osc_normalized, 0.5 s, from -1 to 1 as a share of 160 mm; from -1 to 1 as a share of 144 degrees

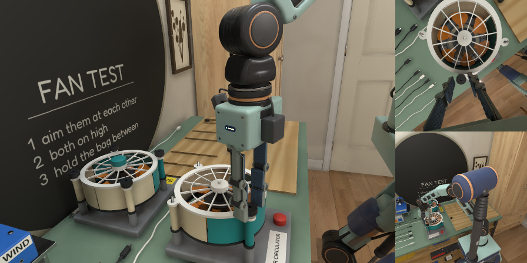R 385 366 160, -1 -1 -100, -42 -91 1, 40. Base. Camera 322 748 442, 35 -87 -36, -94 -35 -6

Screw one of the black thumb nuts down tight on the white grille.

[0.001, 0.000, -0.001, 0.003, -0.003, 0.418, 0.43, 0.000, 0.000, 0.000]
